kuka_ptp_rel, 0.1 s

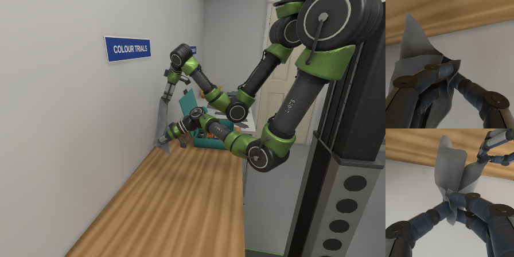R joints -12 24 116 -46 -109 -114, 608 -195 1252, 36 3 -93, -25 97 -7, 0, tips 0 -5 141, 12 8 144, -12 7 144. L joints -42 11 89 -54 -69 -51, 608 -104 1061, 69 -38 -62, 48 88 -1, 0, tips 0 6 146, 12 -4 147, -12 -3 148. Torso joints 799. Base. Camera 283 736 1494, 19 -90 -38, -98 -20 0

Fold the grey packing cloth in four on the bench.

R: PTP_REL {A1 -0.08, A2 -0.30, A3 0.61, A4 0.70, A5 0.27, A6 -1.81}
L: PTP_REL {A1 1.12, A2 -1.18, A3 2.42, A4 2.03, A5 0.55, A6 -3.25}
